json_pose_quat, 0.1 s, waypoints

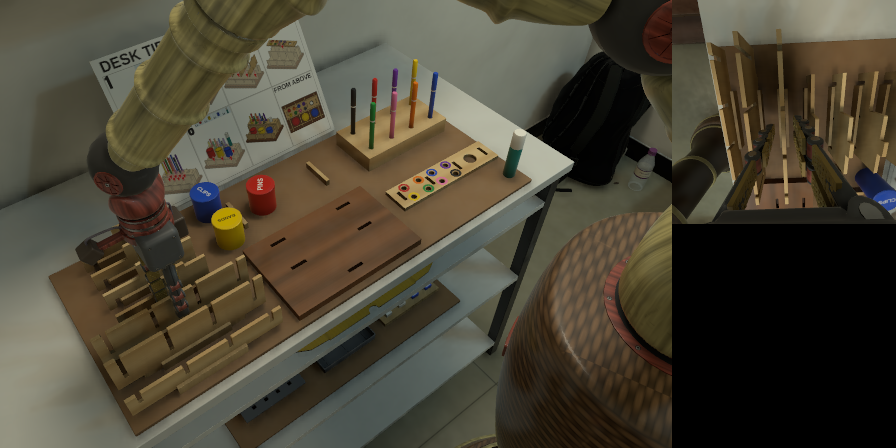R 674 197 862, 0 0 -100, 93 -37 0, 30. Base. Camera 182 521 1604, 35 -58 -74, -86 -51 -1
{"arm": {"position": [0.674, 0.197, 0.862], "rotation": [0.001, 0.827, 0.562, -0.001], "gripper": 0.030}, "base": [0.000, 0.000, 0.000]}

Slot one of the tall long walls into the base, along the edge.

{"arm": {"position": [0.674, 0.198, 0.853], "rotation": [0.004, 0.827, 0.562, 0.002]}, "base": [0.000, 0.001, 0.000]}
